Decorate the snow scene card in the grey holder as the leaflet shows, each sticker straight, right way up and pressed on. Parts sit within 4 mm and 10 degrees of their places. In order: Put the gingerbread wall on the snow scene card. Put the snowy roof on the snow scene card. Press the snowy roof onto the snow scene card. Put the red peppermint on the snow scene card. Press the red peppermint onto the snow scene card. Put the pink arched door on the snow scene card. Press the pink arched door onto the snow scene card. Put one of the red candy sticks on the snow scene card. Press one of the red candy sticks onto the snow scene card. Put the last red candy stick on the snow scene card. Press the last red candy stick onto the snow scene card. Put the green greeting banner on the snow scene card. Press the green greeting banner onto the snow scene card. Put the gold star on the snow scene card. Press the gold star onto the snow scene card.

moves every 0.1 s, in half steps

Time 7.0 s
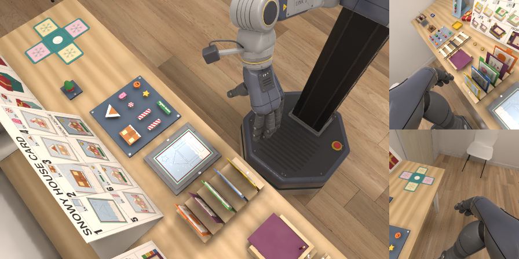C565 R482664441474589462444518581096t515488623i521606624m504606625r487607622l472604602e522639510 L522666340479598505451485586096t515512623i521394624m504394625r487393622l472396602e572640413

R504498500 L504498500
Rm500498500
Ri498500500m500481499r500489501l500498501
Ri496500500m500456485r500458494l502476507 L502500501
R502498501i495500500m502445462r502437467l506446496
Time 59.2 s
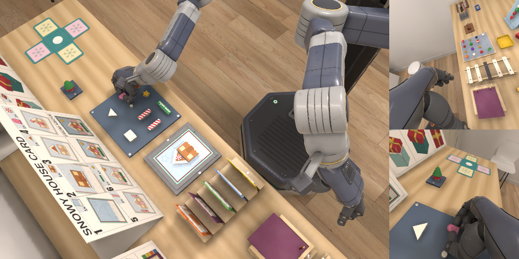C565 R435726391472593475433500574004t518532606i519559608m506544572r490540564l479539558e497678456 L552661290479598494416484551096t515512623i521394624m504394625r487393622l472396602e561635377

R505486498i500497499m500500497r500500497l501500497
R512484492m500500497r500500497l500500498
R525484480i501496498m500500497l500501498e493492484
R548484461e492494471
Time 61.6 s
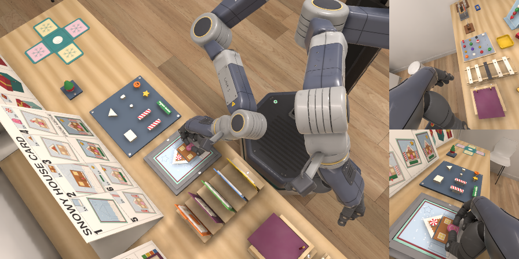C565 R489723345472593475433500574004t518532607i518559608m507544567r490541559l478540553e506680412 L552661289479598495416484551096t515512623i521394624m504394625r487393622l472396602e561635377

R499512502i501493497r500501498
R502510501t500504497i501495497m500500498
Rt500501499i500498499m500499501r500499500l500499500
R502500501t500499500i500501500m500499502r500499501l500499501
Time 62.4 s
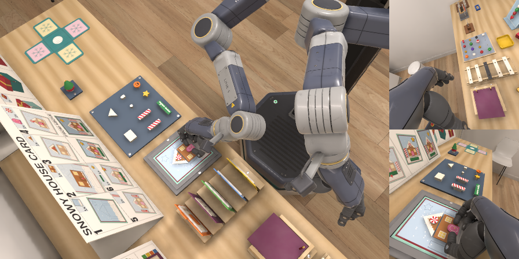C565 R488725345473593474432500573009t518529607i518563609m507544567r490541559l478540554e506681413 L552661289479598495416484551096t515512623i521394624m504394625r487393622l472396602e561635377

Rm500500506r500498503l501499504
Rr500498503l500499504
R502488501m500500503r500500502l500500502
R501480503r500500502l500500502
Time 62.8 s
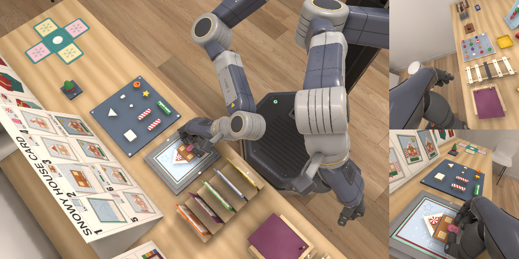C565 R488725345473593474432500573009t518530607i518564608m507543573r490539563l478539559e506681413 L552661289479598495416484551096t515512623i521394624m504394625r487393622l472396602e561635377

R493484506
R486496507r500500502
R489506506r500501501
R497510503r500501501
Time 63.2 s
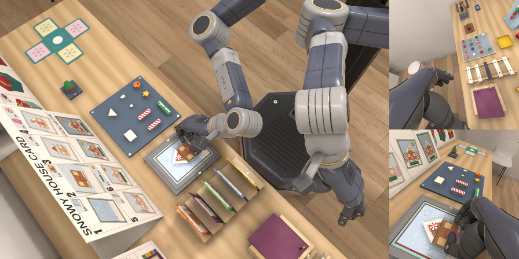C565 R486723346473593474432500573009t518530607i518564608m507543574r490539565l478539560e505681414 L552661289479598495416484551096t515512623i521394624m504394625r487393622l472396602e561635377

R502512501r500501501
R502512501
hold
hold
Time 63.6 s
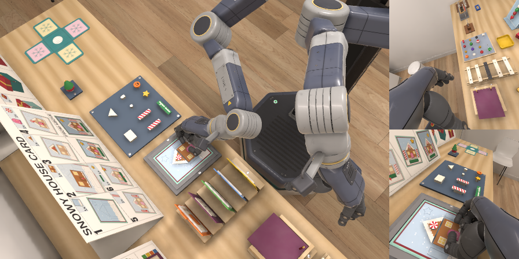C565 R486725346472593474432500573009t518530606i518564608m507543574r490540566l478539560e506681415 L552661289478597495416484551096t515512623i521394624m504394625r487393622l472396602e561635377

hold
R502498501t499500501
R502490501e493490495
R502482501
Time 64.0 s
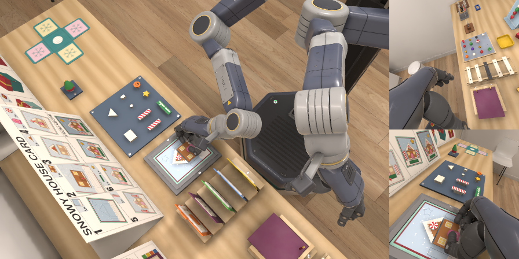C565 R486724346473593474432500573009t518530607i518564608m507543574r490540566l478539560e505681414 L552661289479598495416484551096t515512623i521394624m504394625r487393622l472396602e561635377

R498476504
R488470513
R477468521
R471476525
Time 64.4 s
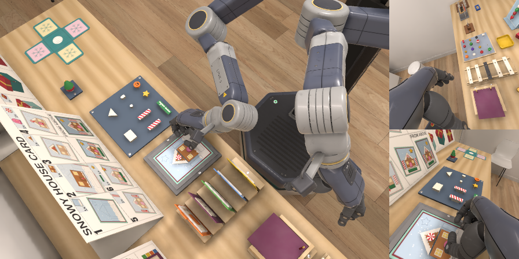C565 R482718349473593474432500573009t517530607i518564608m507543574r490540566l478539560e502679417 L552661289478598495416484551096t515512623i521394624m504394625r487393622l472396602e561635377

R473484524
R483490515
hold
hold
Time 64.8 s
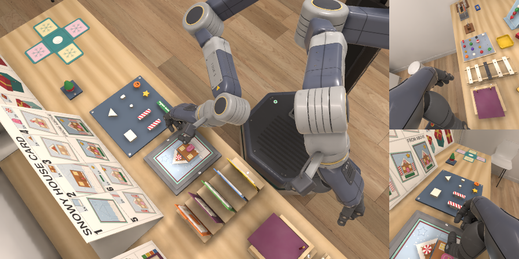C565 R479717352473593474432500573009t517530607i518564608m507543574r490540566l478539560e501678420 L552661290479598495416484551096t515512623i521394624m504394625r487393622l472396602e561635377

hold
Rt500499501i499501502
Rt501493509i498509511
Rt501479516i497525517
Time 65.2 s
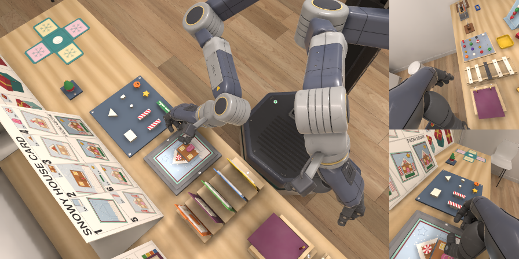C565 R479717352473593474432500573012t518528609i517567612m507543574r490540566l478539560e501678420 L552661289479598495416484551096t515512623i521394624m504394625r487393622l472396602e561635377

Rt498466515i498533513
Rt499470508i500527505
Rt498479501
Rt499490498i501507498
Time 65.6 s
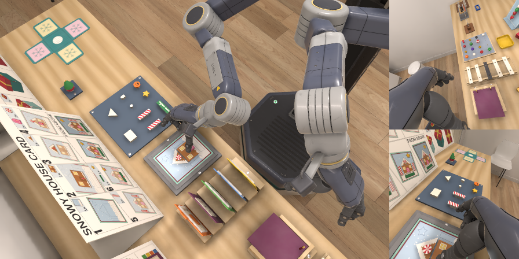C565 R479717352473593474432500573067t516491624i515603625m507543574r490540566l478539560e501678420 L552661289479598495416484551096t515512623i521394624m504394625r487393622l472396602e561635377

hold
hold
hold
hold
